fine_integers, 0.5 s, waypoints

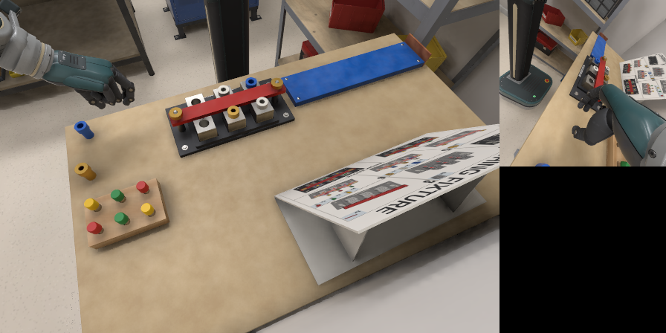R 287 -395 949, 0 1 -100, 6 100 1, 36, tips 15 21 124, 24 72 125, 7 73 125, -10 40 66, -21 39 59. Base. Camera 757 -259 1386, -43 17 -89, 37 93 0
28663,-39460,94939,962,31370,111,3609,1483,2136,12426,2352,7204,12538,665,7288,12502,-979,3988,6581,-2148,3875,5950,0,0,0

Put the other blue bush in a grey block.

27538,-49068,92398,2604,31290,-30,3590,1471,2152,12424,2354,7197,12540,667,7281,12506,-983,3984,6572,-2127,3871,5957,10,3,2
